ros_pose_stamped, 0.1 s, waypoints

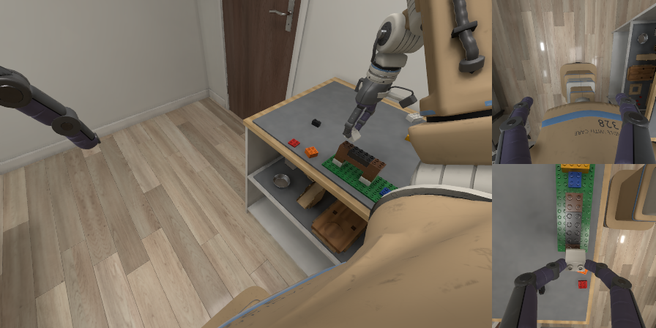R 257 -567 151, 0 0 -100, -1 100 0, 24, tips 0 -19 145, 0 22 146. L 279 51 399, 0 0 -100, 0 -100 0, 126, tips 0 75 146, 0 -74 147. Base. Head -38 48. Camera 88 -51 510, 53 -41 -74, -62 -79 0
right_pose: {position: {x: 0.2568, y: -0.5665, z: 0.1505}, orientation: {x: 0.004, y: -1.000, z: 0.000, w: 0.000}}
right_gripper: {position: 0.0243}
right_thumb: {thumb_x: 0.0000, thumb_y: -0.0186, thumb_z: 0.1451}
right_index: {index_x: 0.0000, index_y: 0.0223, index_z: 0.1463}
left_pose: {position: {x: 0.2788, y: 0.0511, z: 0.3990}, orientation: {x: -1.000, y: 0.000, z: 0.001, w: 0.001}}
left_gripper: {position: 0.1261}
left_thumb: {thumb_x: 0.0000, thumb_y: 0.0746, thumb_z: 0.1460}
left_index: {index_x: 0.0000, index_y: -0.0741, index_z: 0.1465}
base: {forward: 0.0000, left: 0.0000, turn_left: 0.000}
head: {pan: -0.663, tilt: 0.836}

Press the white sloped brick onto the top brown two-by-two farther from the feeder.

right_pose: {position: {x: 0.2567, y: -0.5679, z: 0.1471}, orientation: {x: 0.004, y: -1.000, z: 0.000, w: 0.000}}
right_gripper: {position: 0.0099}
right_thumb: {thumb_x: 0.0000, thumb_y: 0.0139, thumb_z: 0.1274}
right_index: {index_x: 0.0000, index_y: -0.0257, index_z: 0.1153}
left_pose: {position: {x: 0.2787, y: 0.0506, z: 0.3991}, orientation: {x: -1.000, y: 0.000, z: 0.001, w: 0.001}}
base: {forward: 0.0004, left: 0.0006, turn_left: 0.000}
